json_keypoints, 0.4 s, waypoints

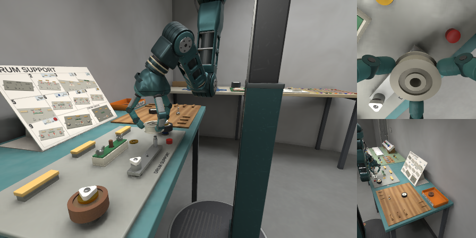R 179 304 78, 0 0 -100, -96 -27 0, 53, tips 0 -36 145, 30 17 142, -30 17 142. Base. Camera -49 719 234, 33 -90 -28, -94 -34 -1
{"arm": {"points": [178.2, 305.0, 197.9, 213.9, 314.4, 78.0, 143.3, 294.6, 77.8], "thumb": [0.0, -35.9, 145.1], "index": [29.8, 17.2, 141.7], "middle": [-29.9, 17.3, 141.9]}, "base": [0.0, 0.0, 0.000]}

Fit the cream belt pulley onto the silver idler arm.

{"arm": {"points": [175.8, 307.7, 197.4, 203.3, 315.6, 77.3, 147.4, 299.3, 77.5], "thumb": [0.0, -29.2, 142.7], "index": [23.6, 13.1, 139.7], "middle": [-23.7, 13.1, 139.9]}}
